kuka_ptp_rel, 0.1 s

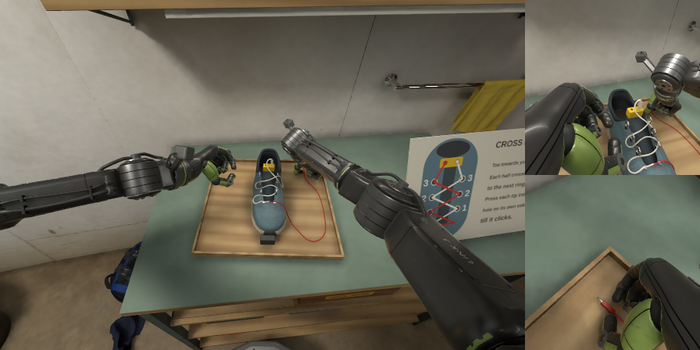R joints 70 3 -73 36 34 -81 115, 677 -138 7, 18 19 -97, 28 -95 -13, 7, tips 17 31 106, 18 63 108, 6 44 74, -10 40 66, -22 39 59. L joints 81 58 -94 120 34 -30 105, 499 79 178, 12 -71 -70, -99 0 -17, 5, tips 17 -33 107, 18 -62 108, 7 -43 74, -10 -40 66, -22 -39 59. Torso joints 382. Base. Camera 105 3 573, 71 1 -71, 2 -100 0

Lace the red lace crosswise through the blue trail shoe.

R: GRIP(0.0)
L: GRIP(5.3)
